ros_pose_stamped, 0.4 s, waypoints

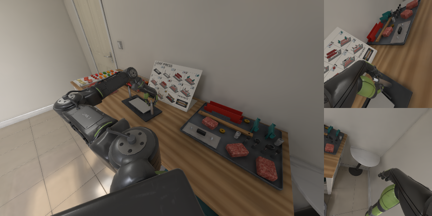R 279 -287 365, 0 0 -100, 100 0 0, 96, tips 15 -12 123, 21 106 124, 4 106 125, -13 107 122, -28 104 102. L 169 645 97, -2 1 -100, -99 11 2, 8, tips 16 -35 124, 24 -61 125, 6 -57 124, -10 -43 56, -22 -42 51. Base. Head 71 37. Camera 47 82 499, 26 75 -60, 94 -33 0
right_pose: {position: {x: 0.2789, y: -0.2866, z: 0.3648}, orientation: {x: 0.707, y: 0.707, z: 0.000, w: 0.000}}
right_gripper: {position: 0.0960}
right_thumb: {thumb_x: 0.0150, thumb_y: -0.0120, thumb_z: 0.1231}
right_index: {index_x: 0.0211, index_y: 0.1056, index_z: 0.1242}
right_middle: {middle_x: 0.0040, middle_y: 0.1063, middle_z: 0.1253}
right_ring: {ring_x: -0.0125, ring_y: 0.1067, ring_z: 0.1216}
right_little: {little_x: -0.0281, little_y: 0.1044, little_z: 0.1022}
left_pose: {position: {x: 0.1685, y: 0.6449, z: 0.0971}, orientation: {x: 0.668, y: -0.744, z: -0.009, w: 0.006}}
left_gripper: {position: 0.0084}
left_thumb: {thumb_x: 0.0156, thumb_y: -0.0353, thumb_z: 0.1239}
left_index: {index_x: 0.0241, index_y: -0.0609, index_z: 0.1250}
left_middle: {middle_x: 0.0062, middle_y: -0.0566, middle_z: 0.1242}
left_ring: {ring_x: -0.0100, ring_y: -0.0432, ring_z: 0.0557}
left_little: {little_x: -0.0218, little_y: -0.0418, little_z: 0.0511}
base: {forward: 0.0000, left: 0.0000, turn_left: 0.000}
head: {pan: 1.237, tilt: 0.649}

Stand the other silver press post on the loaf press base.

right_pose: {position: {x: 0.2791, y: -0.2859, z: 0.3652}, orientation: {x: 0.707, y: 0.707, z: -0.001, w: 0.000}}
left_pose: {position: {x: 0.1686, y: 0.6447, z: 0.0932}, orientation: {x: 0.506, y: -0.862, z: -0.009, w: 0.011}}
left_gripper: {position: 0.0000}
left_thumb: {thumb_x: 0.0170, thumb_y: -0.0509, thumb_z: 0.1183}
left_index: {index_x: 0.0217, index_y: -0.0485, index_z: 0.1205}
left_middle: {middle_x: 0.0063, middle_y: -0.0532, middle_z: 0.1228}
left_ring: {ring_x: -0.0101, ring_y: -0.0435, ring_z: 0.0555}
left_little: {little_x: -0.0214, little_y: -0.0418, little_z: 0.0512}
base: {forward: -0.0002, left: 0.0001, turn_left: 0.000}
